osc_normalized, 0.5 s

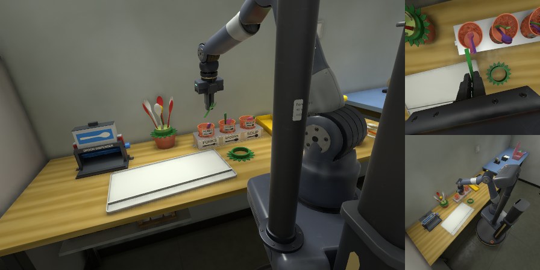R 498 255 223, 16 6 -99, 33 -94 0, 8. Base. Camera -375 298 468, 92 0 -39, -4 -99 -9

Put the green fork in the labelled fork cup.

[0.323, 0.060, -0.166, -0.059, 0.224, -0.163, 0.85, 0.000, 0.000, 0.000]
